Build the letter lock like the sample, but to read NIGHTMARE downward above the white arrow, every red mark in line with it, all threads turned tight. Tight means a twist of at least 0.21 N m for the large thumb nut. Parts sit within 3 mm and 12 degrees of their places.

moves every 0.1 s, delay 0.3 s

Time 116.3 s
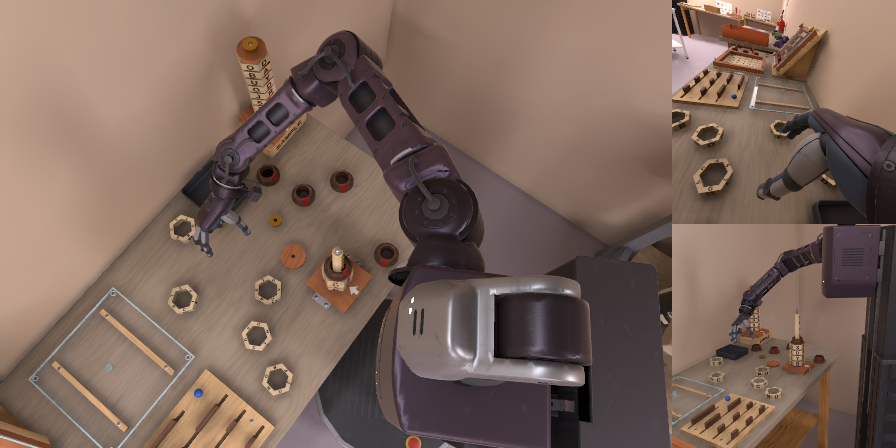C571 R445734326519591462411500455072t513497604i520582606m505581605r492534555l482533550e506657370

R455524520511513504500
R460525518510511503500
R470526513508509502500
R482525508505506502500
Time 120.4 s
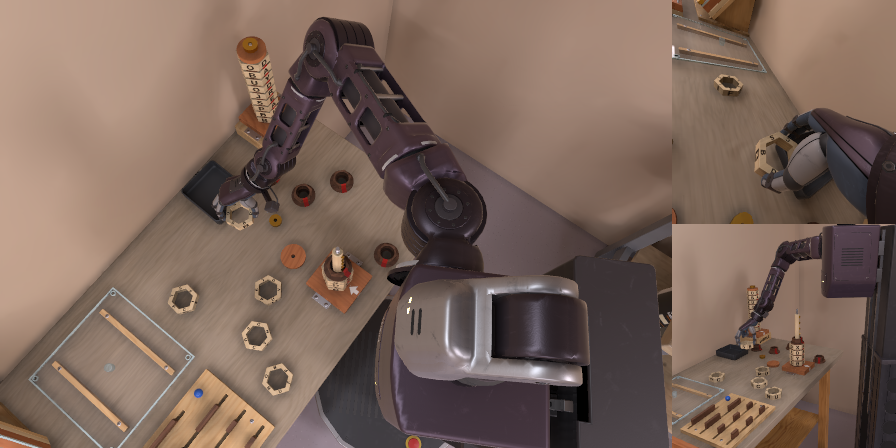C571 R457745344499598481400499501053t513507605i520573605m505573605r492534548l482535543e514647375

R537503502500505500500e536504504
R528502501500504500500e525501502
R517502501
hold
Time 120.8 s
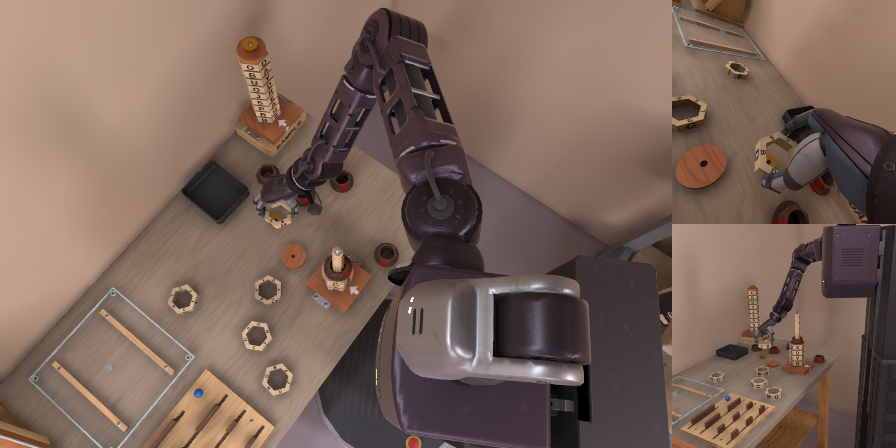C571 R477746345498598481401500510053t513507605i520573605m505573605r491535547l482535543e532650379

hold
hold
hold
hold
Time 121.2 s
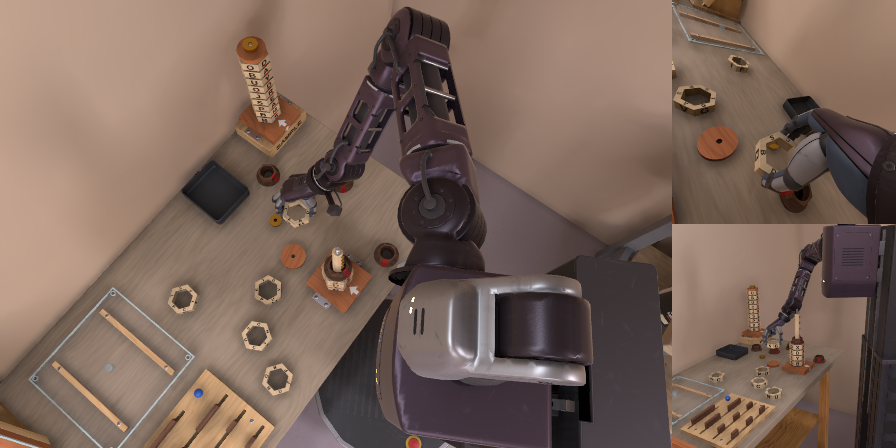C571 R483747345497598481401500513053t513507605i520573605m505573605r491535547l482535543e535650379

R499500499
hold
R499500499
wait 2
B500501497
B501505486
B503510471
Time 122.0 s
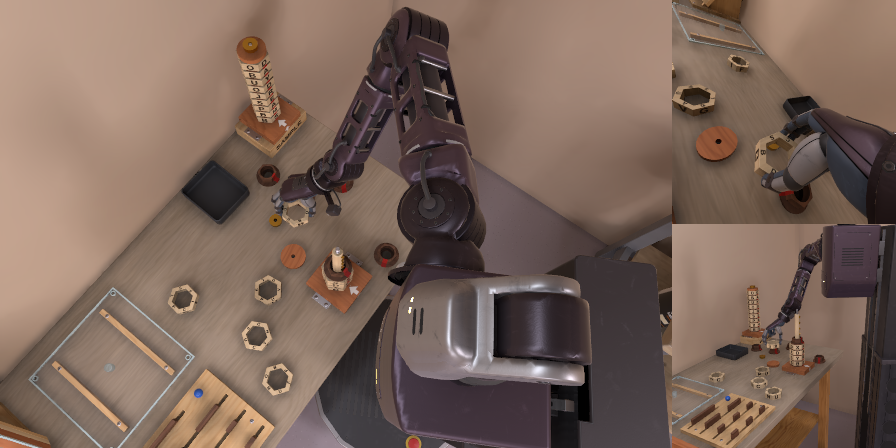C571 R483747346497598481401500513053t513507605i520573605m505573605r491535547l482535543e535650379

B505515456
B506519444
B508522433
B509524426
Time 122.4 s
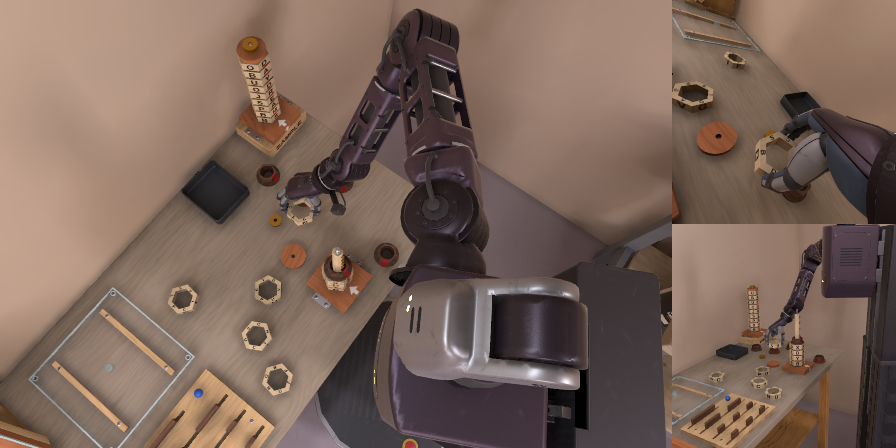C571 R488747347496598481402500520053t513507605i520573605m505573605r491535547l482535543e542650376

B509525422
B509525423
R499500499 B508524428
B508522434
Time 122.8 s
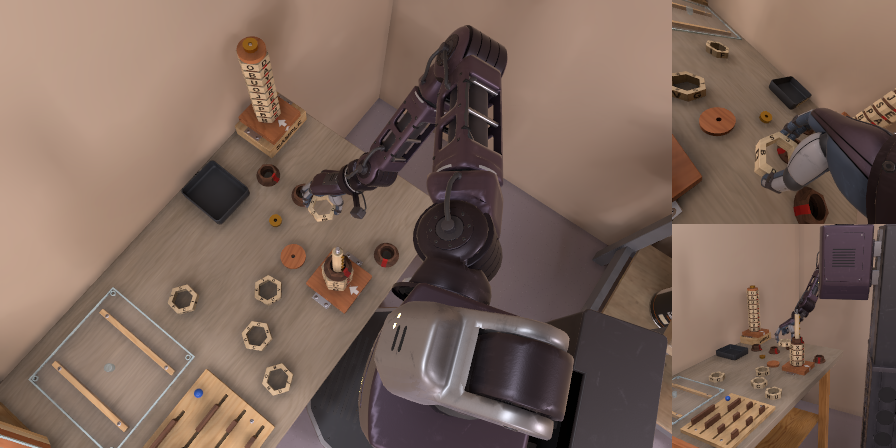C571 R502747349492598483408500539053t513507605i520573605m505573605r491535547l482535543e561650367

B506518445
B505515456
B503510471
B501504487
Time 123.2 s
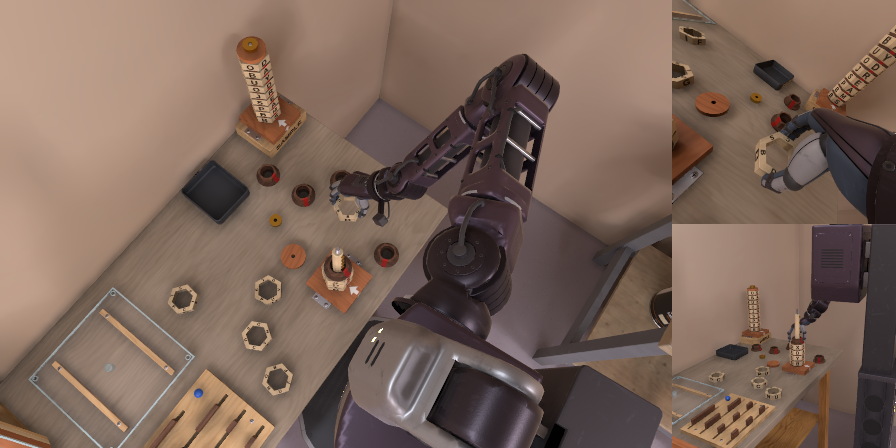C571 R514747348489598485417500556053t513507605i520573605m505573605r491535547l482535543e576651354

hold
Rt500516498i500493500r500501500
hold
hold
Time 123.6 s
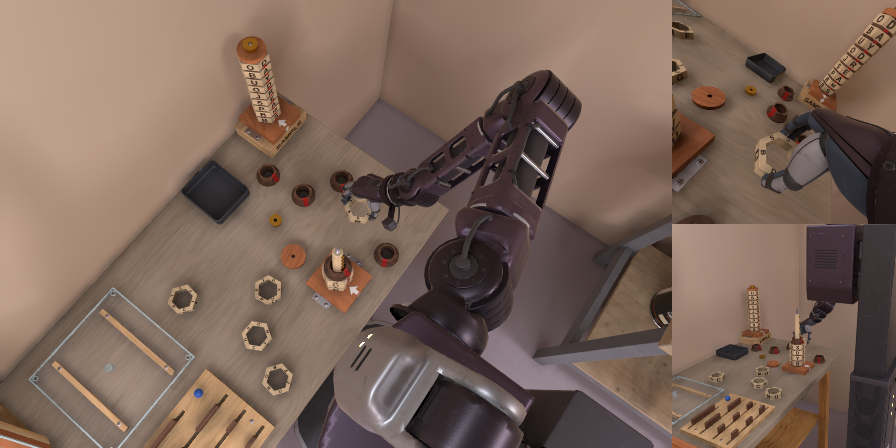C571 R518747347488598485420500560053t513507605i520573605m505573605r491535547l482535543e580651350

R499512499
R499525500499500500500
R499531500
R499526501
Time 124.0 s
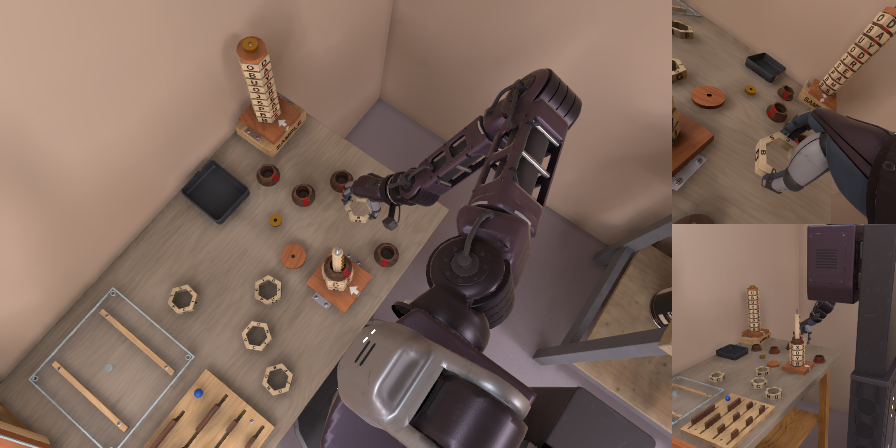C571 R518749347488598485420500560053t513507604i520573605m505573605r491536547l482535543e579651351

R500521500
R500516500t500512499i499495500m500494499
R499509499t500504500i500498500m500498500
Rt500499500i500501500m500501500
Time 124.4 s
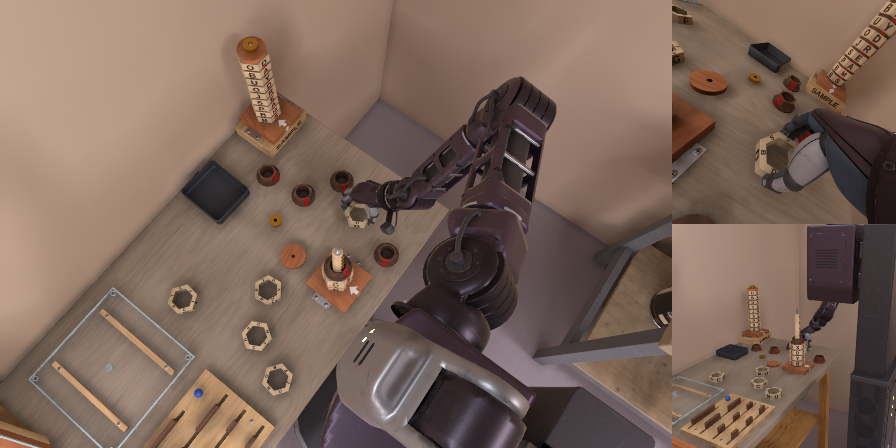C571 R518759348488598484420500560053t513507604i520573605m505573605r491536547l482535543e573659352

Rt500497500i500503500m500503500
Rt500495500i500505500m500505500
Rt500492500i500507500m500506500r500500503l500499503
Rt500495500i500503500m500503500r500499503
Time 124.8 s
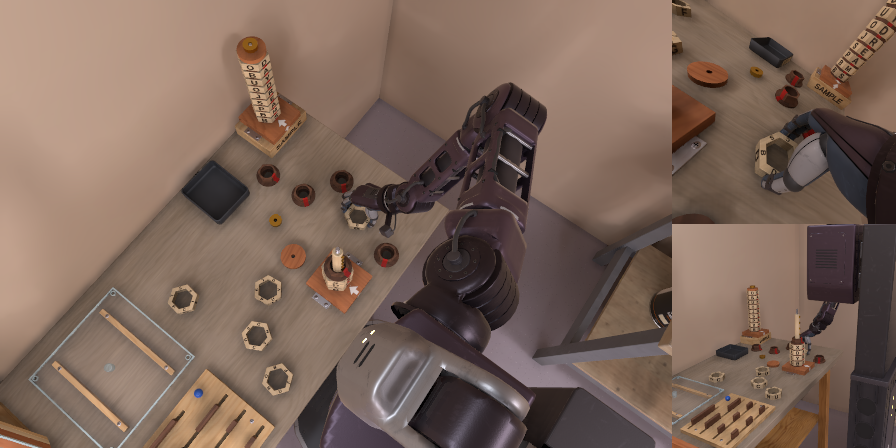C571 R518762348488598484420500560057t513505604i520575605m505575606r491536547l482535543e572661352

Rr500498506l500498505
R500497500499500500500r500499503l500500503
R503486503r500500503l500500502
R505474507498500502500r500500502l501500501
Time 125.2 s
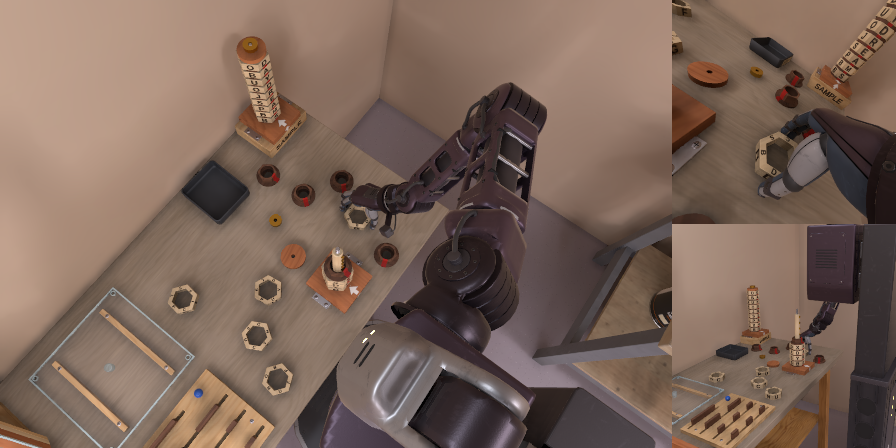C571 R518762348488598484420500560068t513499604i520580606m505580606r492535551l482534546e572661352

R504472506494501506500l500500501
R502478503490501509500r500500502l500500501
R501489500491500506500l500500501e515497493
Rr500500501e511501494
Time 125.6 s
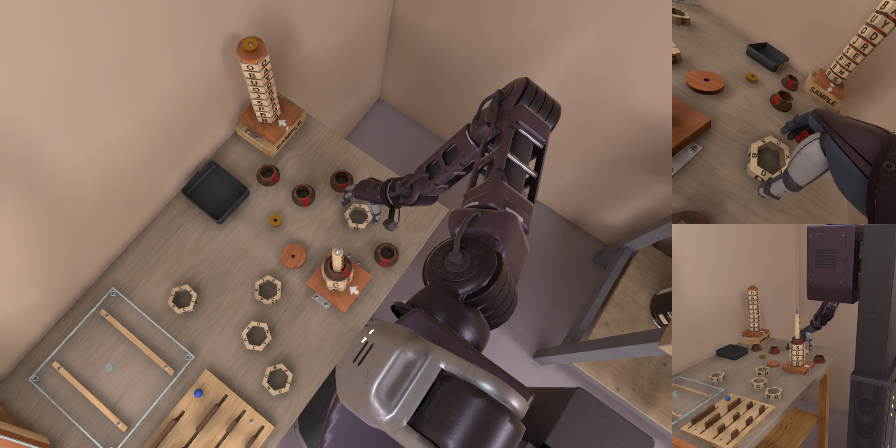C571 R519754350485597480421500561068t513499604i520580606m505580606r492534554l482533548e578655351

R499499499
R499499499e507504495
Rl501500501e507504495
hold
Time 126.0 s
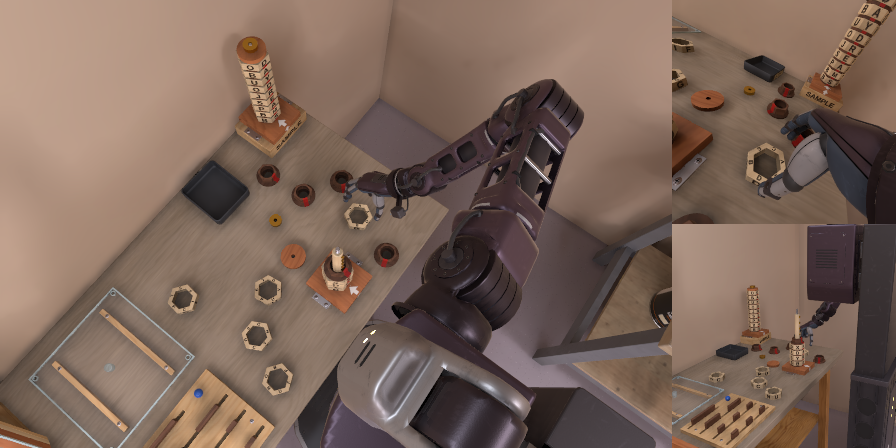C571 R520751350480594473421501561068t513499604i520580606m505580606r492534555l482533549e583654348

Re506505495
hold
Re507505494
hold
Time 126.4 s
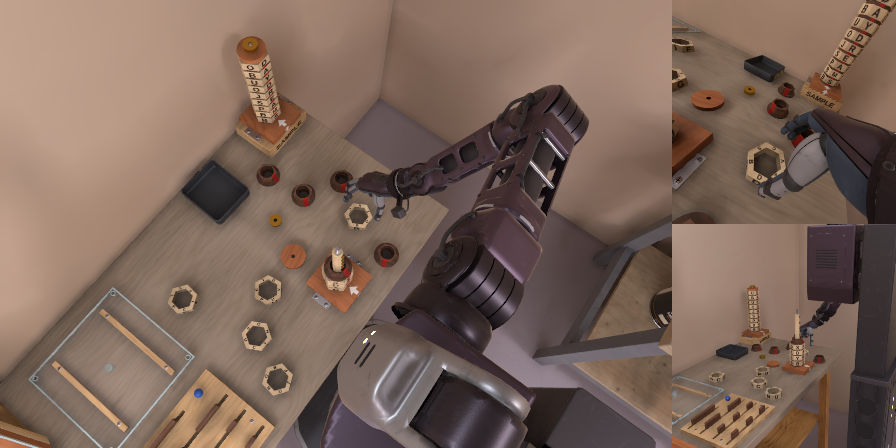C571 R520751350480594473420500561068t513499604i520580606m505580606r492534555l482533550e585656347

Re507505494
hold
Re507507493
R497499500500500501500t500498500i500502500m500502500
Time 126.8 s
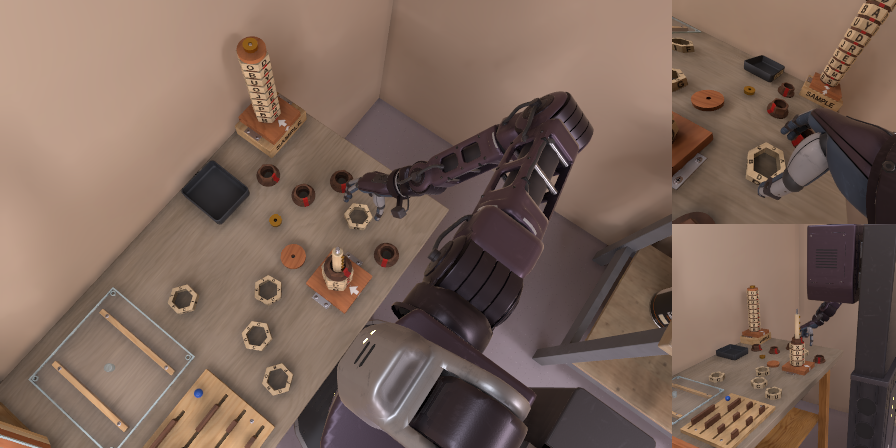C571 R520751350480594473420500561068t513499604i520580606m505580606r492534555l482533550e587657345

R497498498495500504500
R497496498490501508500
R499498497487501509500
R501501499488501509500
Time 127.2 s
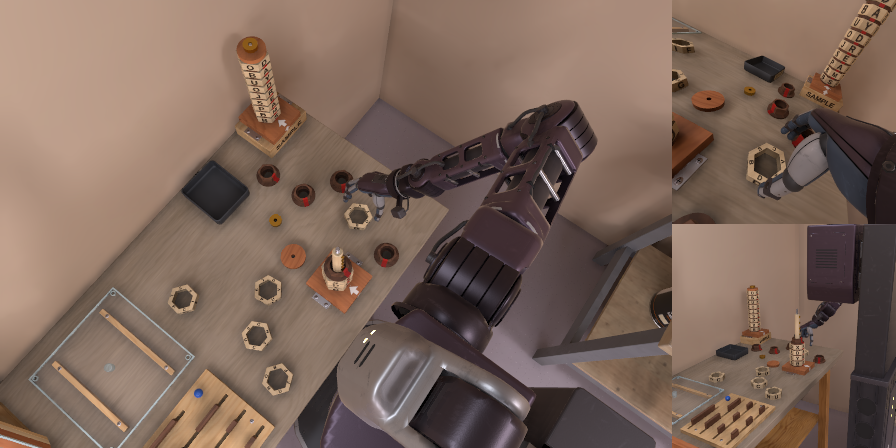C571 R519751350478593471420500560071t512497604i520581606m505581606r492534555l482533550e590659342

R499507500491501508500
R498514499494501506500
R498513499
R498506499499500501500
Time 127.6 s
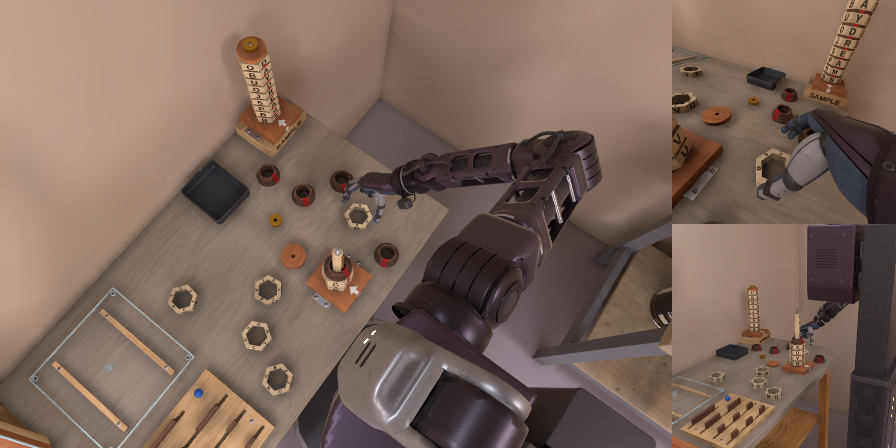C571 R519751349467584457421500561072t512497604i520582606m505581606r492534555l482533550e595669333

hold
hold
hold
R499510500
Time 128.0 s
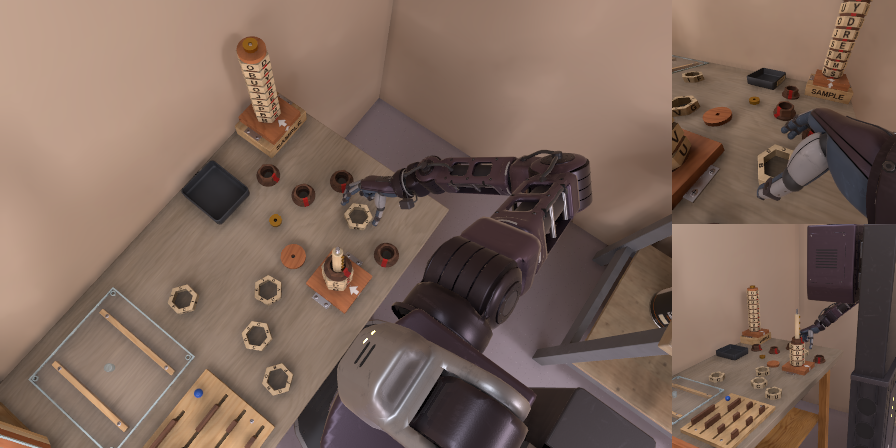C571 R519755348464582455421500562072t512497604i520582606m505581606r492534555l482533550e595674330

R499520501t500505500i500496500m500496500
R499522500
R499515499t500504500i500496500m500496500
R499508499t500503500i500499500
Rt500508500i500496500m500496499r500500499l500500499
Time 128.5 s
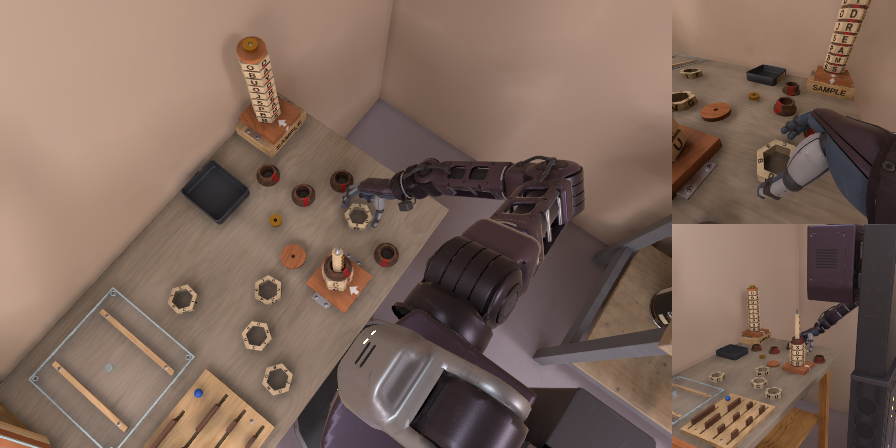C571 R519760349464582455421500562065t513501605i520578606m505579606r492534555l482533550e592680328

Rt500503500i500499500m500499500r500499500l500499500
Rt500507500i500496500m500496500r500500499l500500499
Rt500499500i500496500m500495500r500500501l500500501
Rm500499500
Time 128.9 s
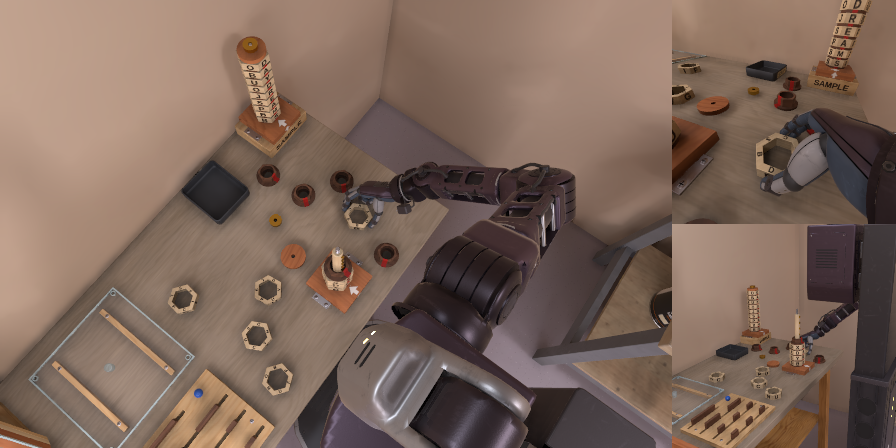C571 R519762348464582455421500562057t513506605i520576606m505576605r492534555l482533550e592682327

Rt500505500i500499500m500499500r499500500l500499500
Rt501514499i500499500m500497499r500500498l500500498
Rt501519498i500496500m500493499l501500498
R499497499t501515499i499494500r500500497l501500498
R498482499t500515499i499491500m500490499l501500498
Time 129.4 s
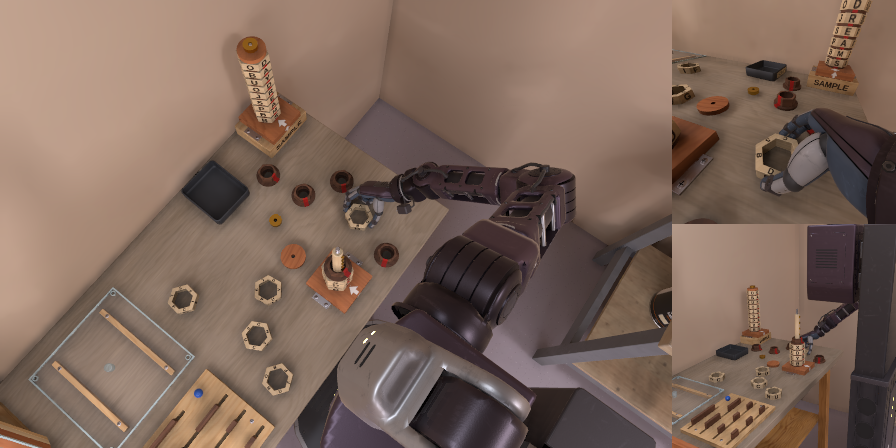C571 R519762348464582455421500562055t513506605i520574605m505574605r491534555l482533550e592682327

R495466499r500500498
R483455496500503500500r500500498l500500498
R470453491500505500500
R463456487500507500500t501517498r500500498l500500498
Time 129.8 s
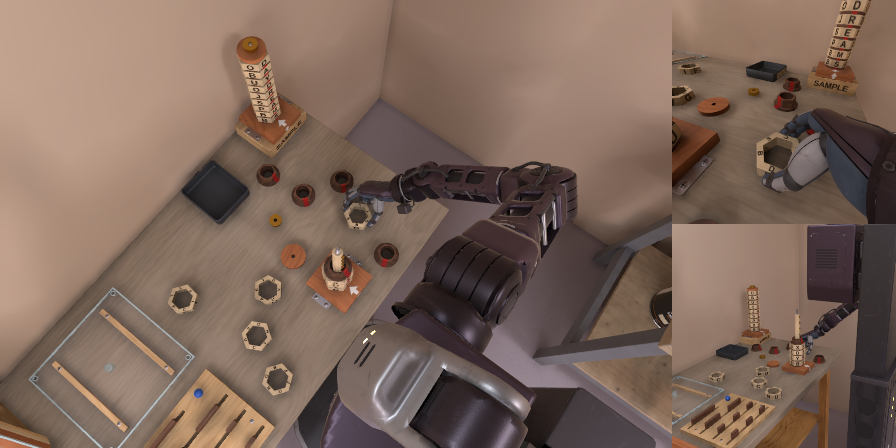C571 R518758348464582455421500562053t513508605i520574605m505574605r491534552l483533547e594676330

R463462488500507500500
R462464489500508501500r500500498l500501498e482478521
R460463489500509500500
R457462485499509500500
